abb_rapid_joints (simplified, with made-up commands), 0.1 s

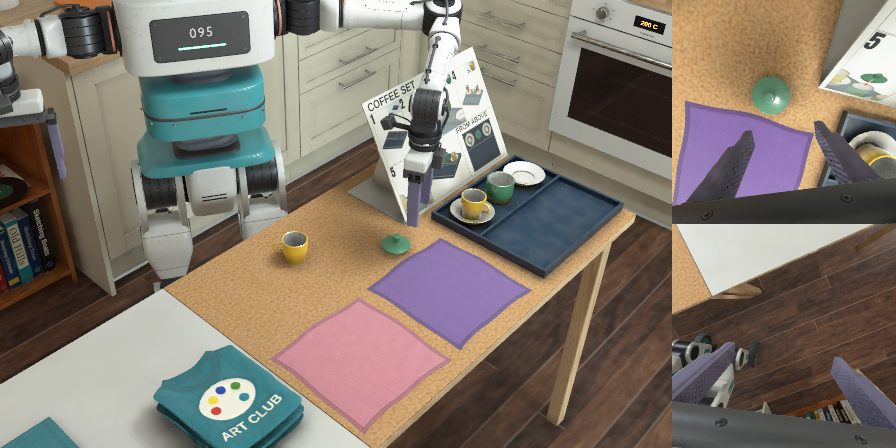R joints 104 80 -82 117 -78 108 -141, 353 -380 1074, 0 0 -100, 0 -100 0, 128. L joints 88 75 -100 105 86 -78 -97, 412 407 887, 0 0 -100, -80 60 0, 80. Torso joints 392. Base. Camera 1737 -157 1931, -77 22 -61, 27 96 1
T_ROB_R: MoveAbsJ [103.6,80.2,-82.1,117.1,-77.8,107.9,-141.0], v10, fine, tool0;
T_ROB_R: g_MoveTo 128.0;
T_ROB_L: MoveAbsJ [87.8,75.0,-100.5,104.6,86.1,-78.1,-96.8], v10, fine, tool0;
T_ROB_L: g_MoveTo 79.7;
Set_torso [392.4];
Set_base [0.0,0.0,0.0];

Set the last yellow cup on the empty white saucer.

T_ROB_L: MoveAbsJ [86.6,69.6,-99.3,108.8,84.7,-78.8,-85.4], v400, fine, tool0;
Set_base [0.2,-0.1,0.0];
